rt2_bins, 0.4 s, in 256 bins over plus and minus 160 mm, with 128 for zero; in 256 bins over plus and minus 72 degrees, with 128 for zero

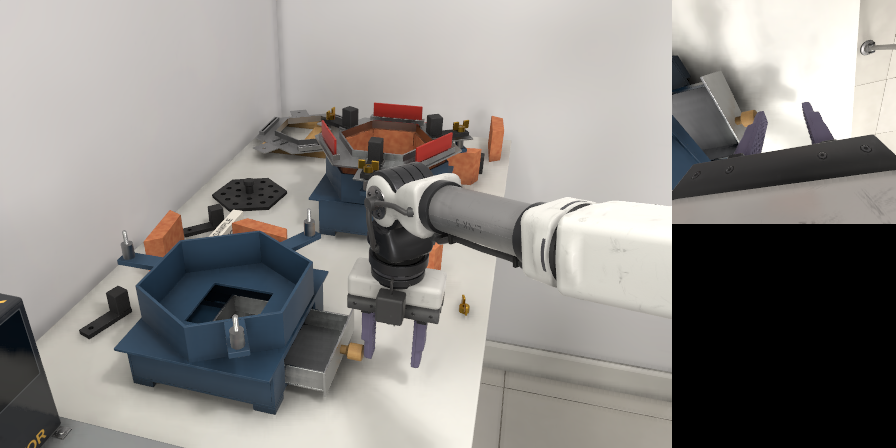R 716 10 830, 1 1 -100, -98 17 -1, 50. Base. Camera 714 625 1369, 10 -86 -50, -99 -12 0

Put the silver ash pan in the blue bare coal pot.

0 142 126 120 128 128 128 140 128 128 128
